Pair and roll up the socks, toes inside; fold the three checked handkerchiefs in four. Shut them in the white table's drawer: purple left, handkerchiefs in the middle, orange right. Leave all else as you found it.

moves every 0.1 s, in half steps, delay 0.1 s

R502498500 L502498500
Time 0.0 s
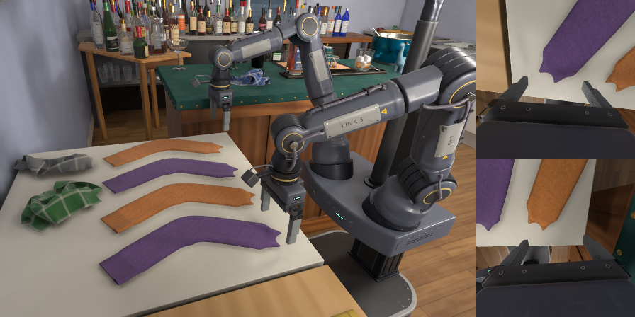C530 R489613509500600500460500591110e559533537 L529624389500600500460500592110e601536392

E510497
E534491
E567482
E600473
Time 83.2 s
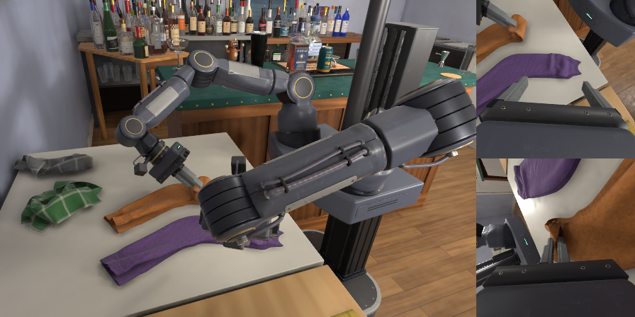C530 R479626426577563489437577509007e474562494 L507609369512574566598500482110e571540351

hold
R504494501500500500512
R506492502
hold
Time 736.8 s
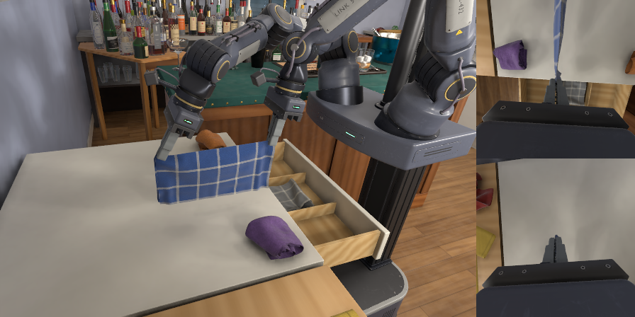C530 R461588400456588485468500595002e525526477 L525588423480598493468500595002e589475409

hold
hold
hold
hold
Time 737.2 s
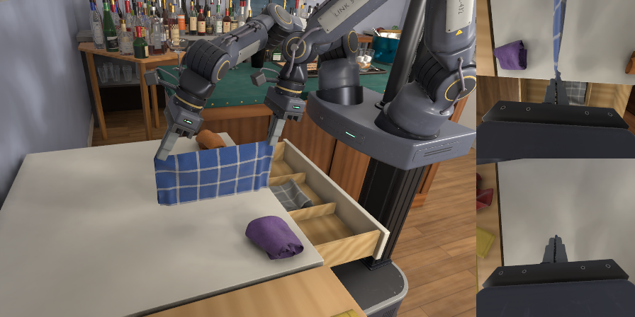C530 R461588401456588485468500595002e525526477 L525588423480598493468500595002e589475409

hold
hold
hold
hold
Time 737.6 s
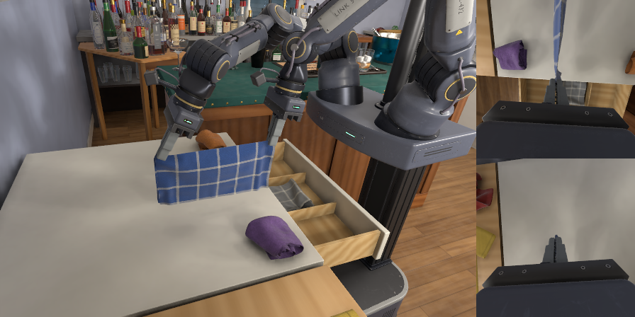C530 R461588401456588485468500595002e525526477 L525588423480598493468500595002e589475409

hold
hold
hold
R501506503 L500508500
R502516501 L501516498
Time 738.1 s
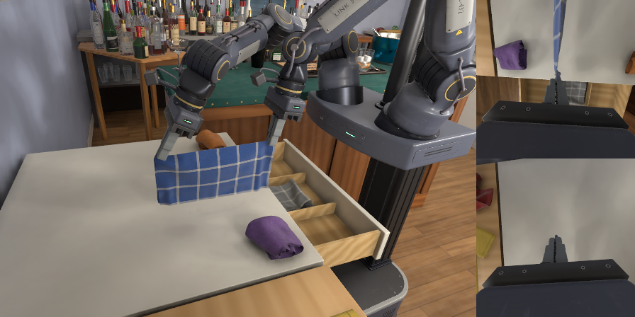C530 R461588401456588485468500595002e525526477 L525588423480598493468500595002e589475409

R500526500 L501526498
R500530500e494530498 L500530500
R499530502498498499500e492526503 L499532502498500499500
R499526508 L498526506496500500500
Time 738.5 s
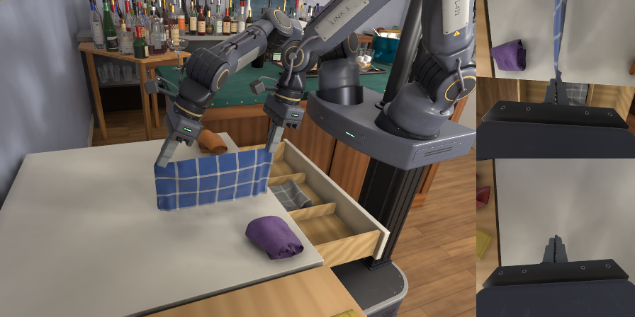C530 R460595400456588485468500595002e524530477 L524594422481598493468500595002e584478410

R499520515496498500500 L498520512496498500500
R497512518494496500500 L497512518496498499500e477510515
R494508521 L496510522494498498500e477510515
R494510521497498497500 L493510523494500498500e477510521
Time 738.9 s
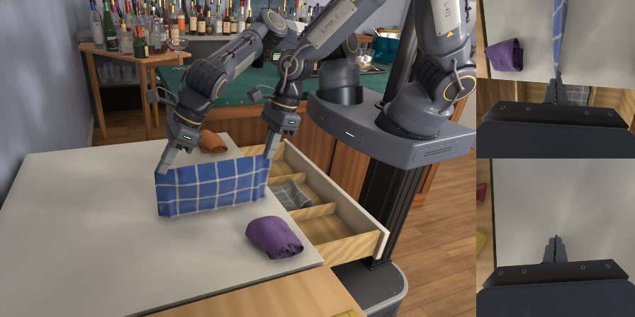C530 R459599403456588481466503594002e521529482 L524599425482598490467503594002e579480413

R495508524495496496500 L493510523494500498500e477510528
R494508528493496495500 L495508524493498497500e477510532
R494508526493496495500 L494508526492498499500
R494508526493496495500 L492508527492498499500
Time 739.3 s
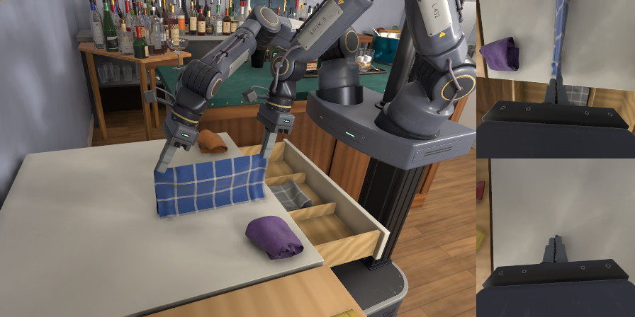C530 R458601408459589477464507593002e517528489 L522601430483597485466509594002e575481420

R494512528493496497500 L492512527493498497500
R491516529491496496500 L493516529491498496500
R491520529491496495500 L493522529491498496500
R494522528493496495500 L492524527491498496500
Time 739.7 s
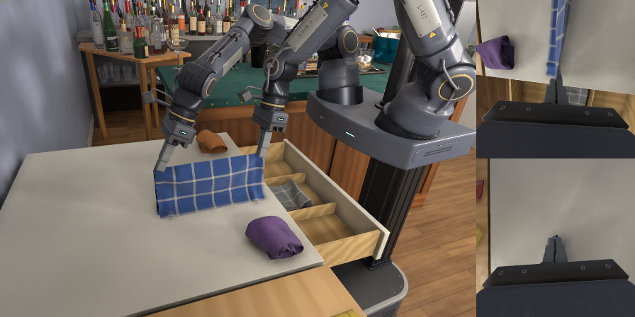C530 R455604413463588471462514591002e513528497 L520604436486597479465515593002e569485429

R494524528493494497500 L493526525491498495500
R494526528493496497500 L494526526493498495500
R492526527493496497500 L494526528493498497500
R494524526493496495500 L494524528493498497500
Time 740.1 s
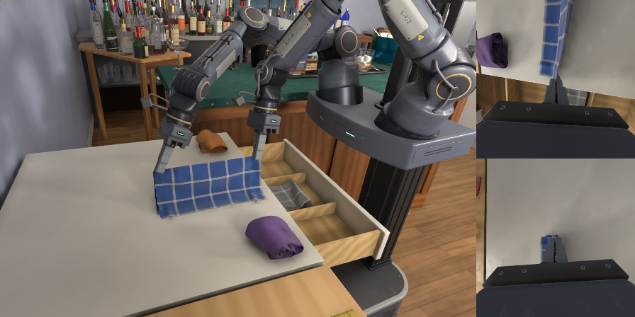C530 R454609419466588466460519589002e510529503 L518609440489596473465521591002e565489434

R494524528493496495500 L494524528493498497500
R494526528494496498500 L494526528494498498500
R492526527494498498500 L492526527494500500500
R492524527495498496500 L492524527494500500500
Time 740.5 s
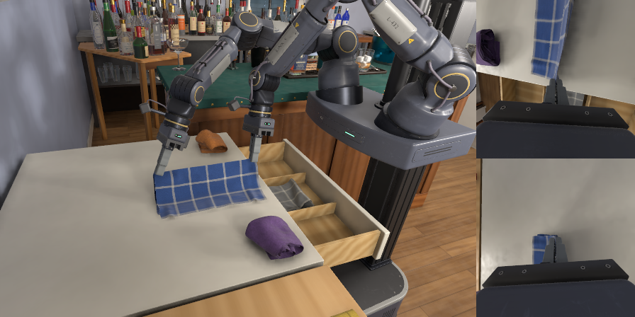C530 R452616425470587460457525587002e507535511 L516616447492594468464527589002e559497444

R494522528495498496500 L492524527494498498500
R494524528494496498500e492530531 L494524528494498498500
R494524526e493534529 L494524528496500499500
R493520523496498499500e494532521 L495520524496500499500
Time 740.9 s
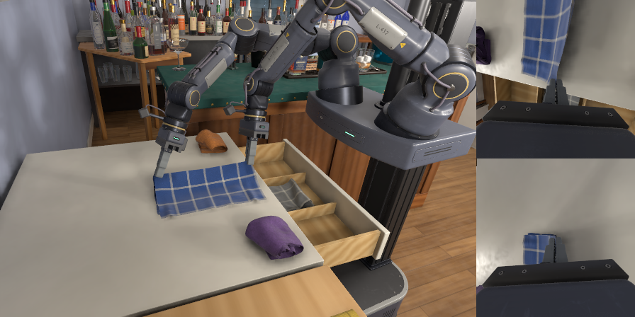C530 R450622431473586456456529585002e505540517 L514622453493593463464532588002e556504451

R494518521497498497500 L494520521496500499500
R494516521497498497500 L495518519496500500500
R496518522 L495518519496498500500
R497518520496498499500 L495518519496498499500
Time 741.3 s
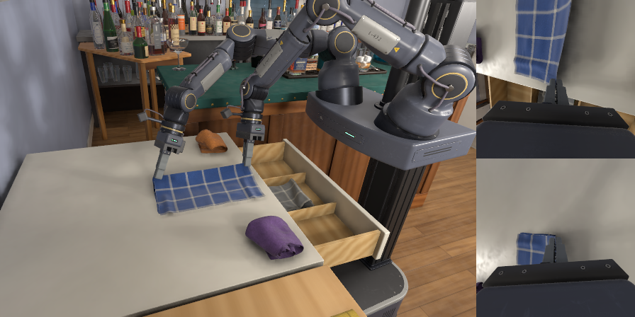C530 R448626436475585454456532584002e505545522 L512626458494592461464535586002e554510456

R498514516 L498514516
R498508510498500499500 L498508512498500499500
R500502504 L500502506
hold
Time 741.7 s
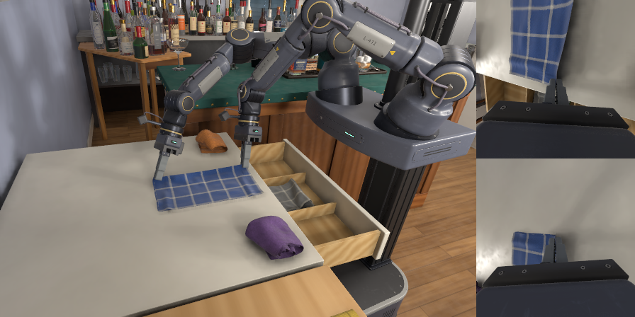C530 R447629439476585453456534583002e505547524 L511629461495591459463537585002e554513459

hold
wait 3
R503498497 L501498496
R504498495
hold
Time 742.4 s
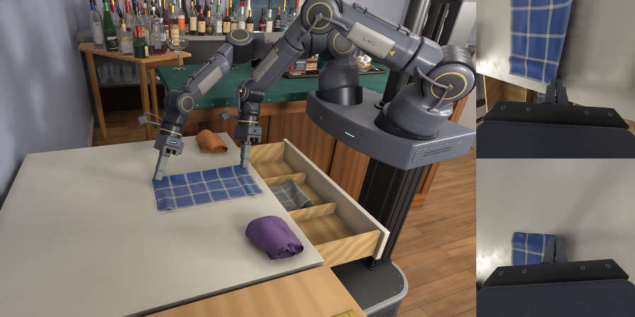C530 R447629439476585453456534583002e505547524 L511629461495591459464537586002e553513458

hold
hold
R502498501504500500500 L503500499504500501500
R502498501508502501500 L502500501510502502500
R502498501514506503500 L502498501515502501500
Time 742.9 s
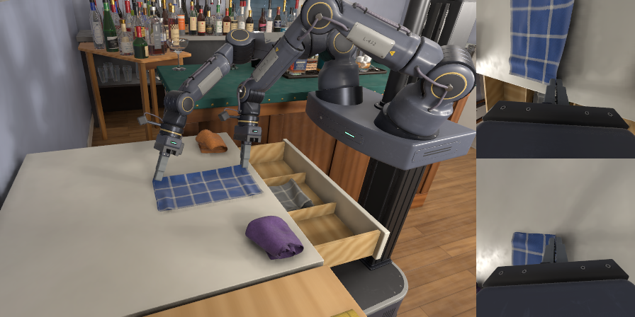C530 R447629439476585454456533583002e505547523 L511629461495591460463536586002e553513458

R504498501518508505500 L502498501519502501500
R501498503518508505500 L501500503521502502500
R501498503518508505500 L499500502521504502500
R500498504518508505500 L501502503521504502500
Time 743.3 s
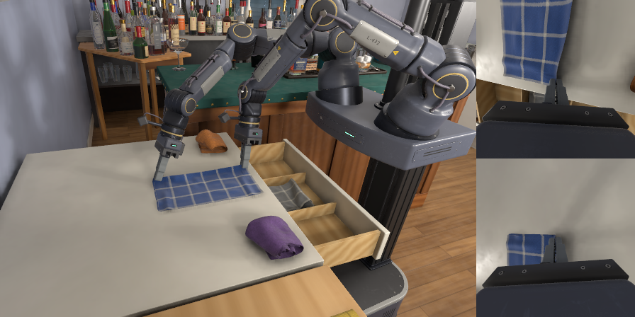C530 R447629439471590466460521589002e506541515 L511629462493596474465522591002e553510449

R501500503519508505500 L501502503520502503500
R501500503519508505500 L501502503520502503500e494502448
R503502503518508505500 L500502504521504502500
R502504505516508504500 L500504504521502502500
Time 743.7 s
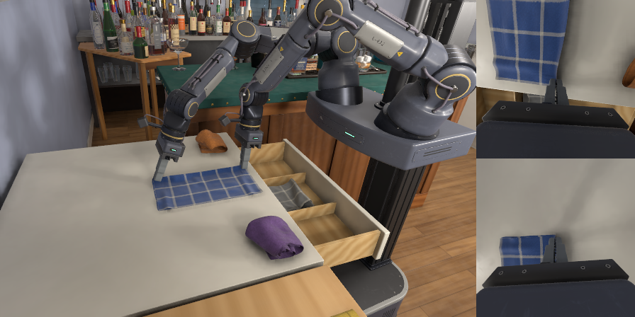C530 R446629440467592479464508593002e507539509 L511630462492599487467510594002e553509441

R500506504516506504500 L500506504516502502500
R501504503511504504500 L500506504513502501500
R501504503507502503500 L501504503508500501500
hold
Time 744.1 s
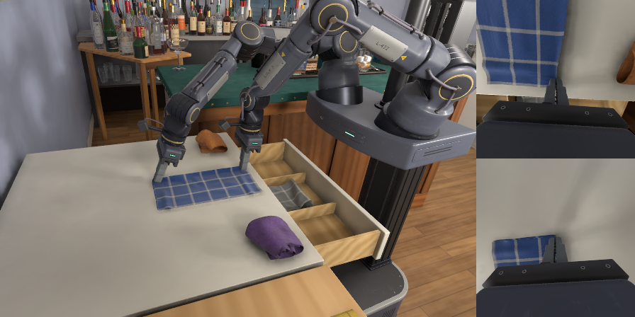C530 R446631441464593490469498595002e509539502 L510631463491600499468498595002e552510433

L502500501
hold
hold
R503500503500500500510 L502500501500500500510
R503500503500500500507 L502500501500500500507
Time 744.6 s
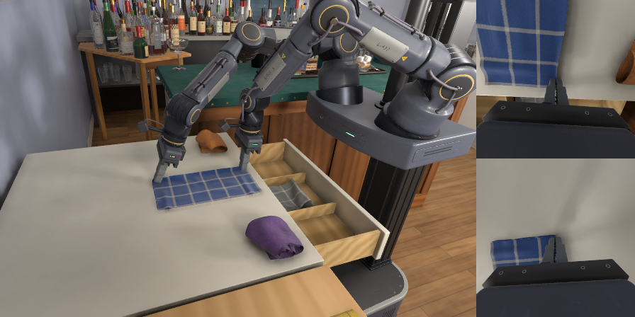C530 R446631441463593491469497595002e509539502 L510631463491600500468497595002e552510432

hold
R502500501
hold
hold
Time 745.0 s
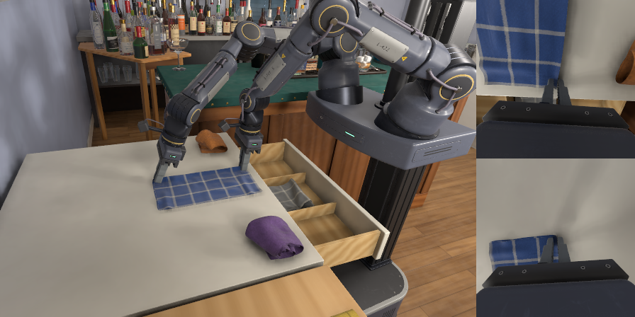C530 R446631441463593491469497595008e509539502 L510631463491600500468497595008e552510432

R502500501500500500506 L502500501500500500506
R501500503 L501500503
R500500506500500500511 L500500504500500500511
R499500508 L500500506
R499500508 L500502506
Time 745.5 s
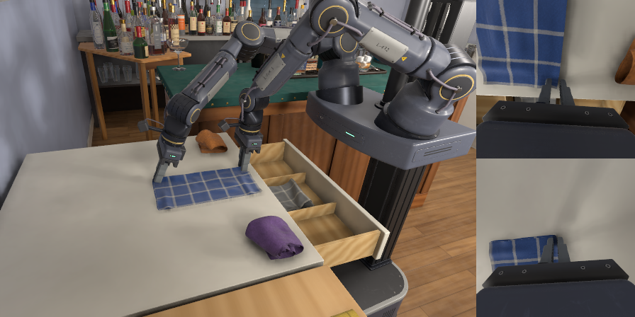C530 R446631442463593491469497595013e509539502 L510631464491600500468497595018e552511433

R502500505 L499502508
R502500507 L499500508
R498500510 L498500510
R498500512 L498502512
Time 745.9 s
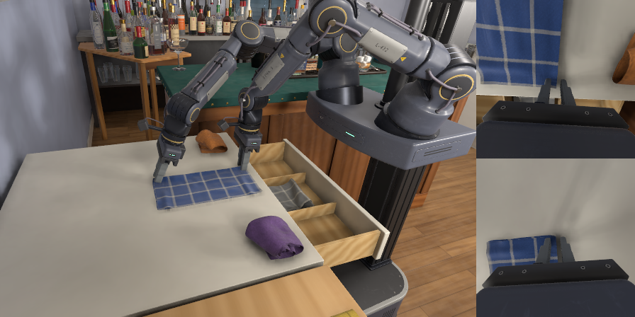C530 R445631444464593491469497595019e509539504 L509631466491600500468497595019e551511434

R497500514 L497502514
R497500514 L497500514
R497500514e495510513 L497500514
R498500512e496510511 L498502512
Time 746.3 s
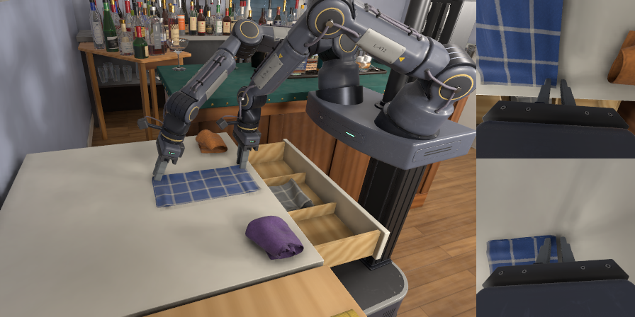C530 R444631446464593491469497595019e508539506 L508631468491600500468497595019e551512436

R499500508
hold
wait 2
R502496501 L502496501
R502490501 L502492501
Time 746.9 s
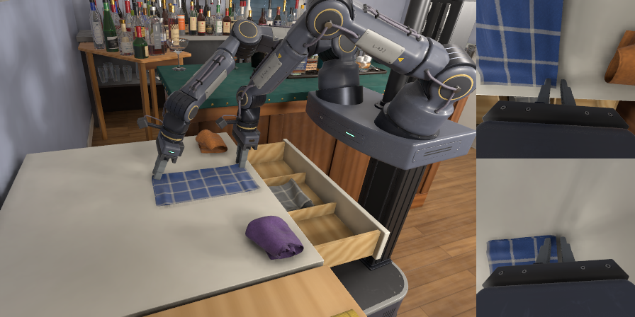C530 R444631447464593491469497595019e508539507 L508631469491600500468497595019e551512436

R503482499 L502486501
R503478497500500500509 L503480497500500500509
R507478488498500499500 L503478486498500499500
R512480479496500499516 L503480475496500499516
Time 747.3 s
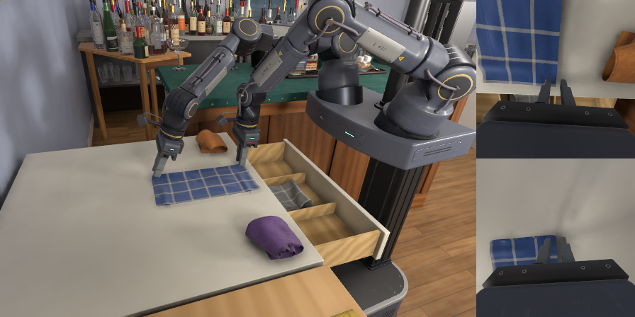C530 R444628447464593491469497595019e508536507 L508628469491600500468497595019e552510435

R516482470496498500500 L505484465497500497500
R517488466496498500507 L508490462497500497519
R516496463 L510496461
R515502467500500500504 L511502466500500500504
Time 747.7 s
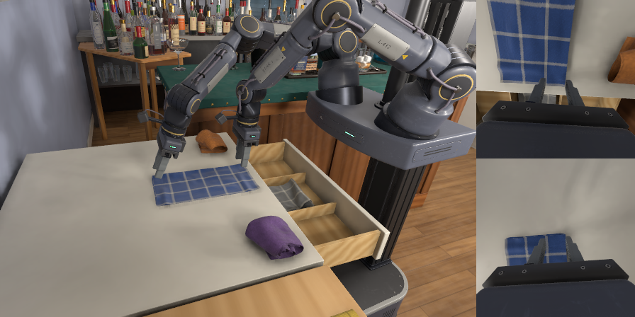C530 R447625440464593488468500595040e509535504 L509626462493600498468500595040e553507431

R515506467 L511508466500500500500
R513510471 L513510471
R509512476 L510510478
R505508487 L508508484
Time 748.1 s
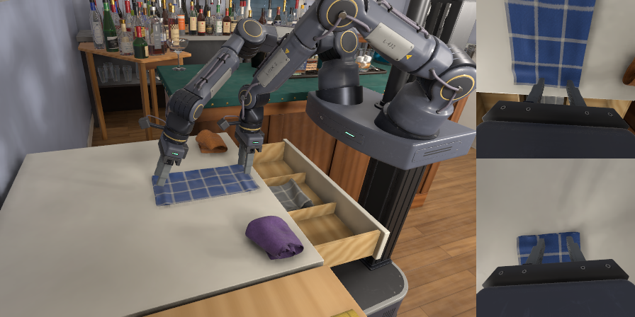C530 R449627434464593488468500595044e510538499 L511627456493600498468500595044e554507428

R505504493
R503498497500500500503 L503502499500500500503
R502498501
hold
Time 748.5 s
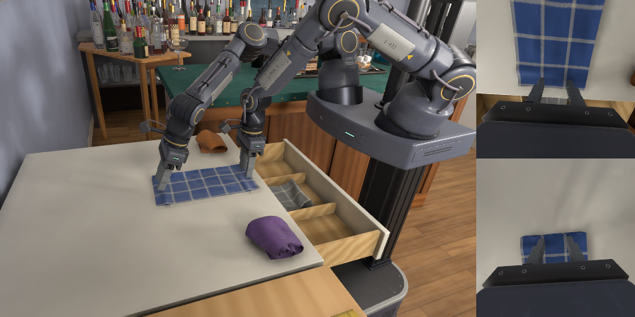C530 R450628432464593488468500595044e511539497 L512629453493600498468500595044e554507427

L502498501
hold
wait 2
R502504501 L502504501
R502510501 L502510501
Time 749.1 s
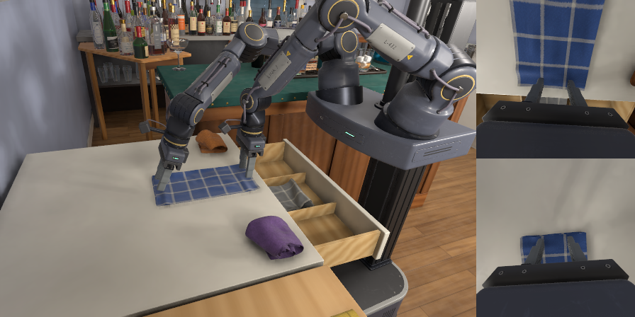C530 R450628432464593488468500595047e511539497 L512629453493600498468500595047e554507427

R502514501 L502514501
R502512501 L503514499
R504506501 L503508499
L502502501500500500497
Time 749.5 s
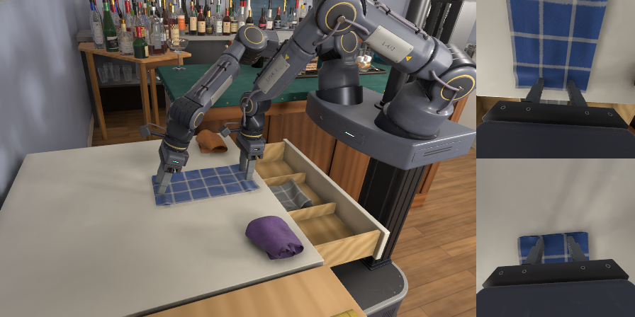C530 R450631432464593488468500595047e511541497 L512631454493600498468500595047e553509427

R503500499500500500497 L502502501500500500496
R503500499500500500509 L503502499500500500509
R502500501500500500490
hold
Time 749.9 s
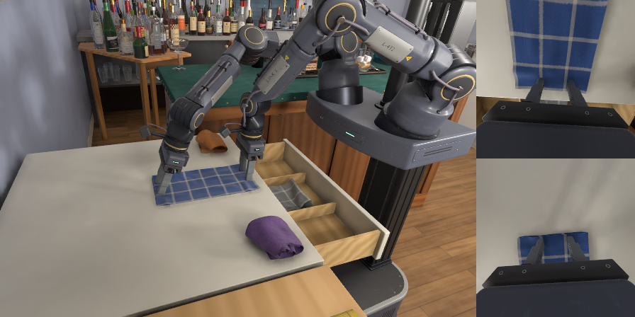C530 R450631432464593488468500595044e511542496 L512631453493600498468500595043e553509427

L502502501
hold
R502500501500500500509
hold
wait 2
